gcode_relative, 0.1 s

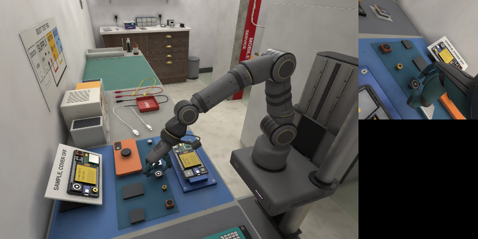R 537 31 15, 0 1 -100, 98 20 0, 18, tips 14 18 90, 14 61 92, 5 36 62. Base. Camera 616 469 503, -27 -80 -54, -95 32 1

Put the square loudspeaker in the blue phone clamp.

G91 G1 X0.0 Y0.2 Z-1.3 A0.0 B0.0 C0.0 S18.8
